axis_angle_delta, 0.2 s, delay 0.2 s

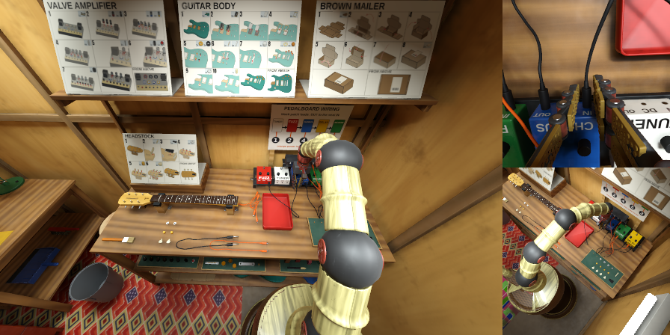R 699 -171 72, 0 0 -100, 14 99 0, 20. Base. Camera 61 180 901, 70 -8 -71, -11 -99 0

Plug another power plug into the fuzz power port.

position: 0.0 0.0 1.4
base: 0.0 0.0 0.0
